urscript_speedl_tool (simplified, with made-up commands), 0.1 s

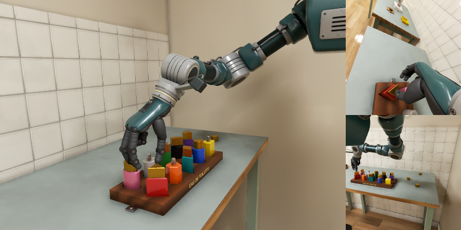R -63 203 545, 1 100 2, -87 2 -50, 36, tips 18 23 125, 24 74 126, 6 74 125, -10 40 66, -22 39 59. Base. Camera 316, 0 18 98, 100 3 0

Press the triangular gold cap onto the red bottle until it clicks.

speedl(in_tool([-0.116, -0.177, -0.035, 0.00, 0.01, -0.25]), a=5)
rq_move(151)
set_thumb([-0.021, -0.019, -0.002])
set_index([0.000, 0.000, 0.000])
set_middle([0.000, 0.000, 0.000])
set_ring([0.000, 0.000, 0.000])
set_little([0.000, 0.000, 0.000])
set_base([0.000, 0.000, 0.00])
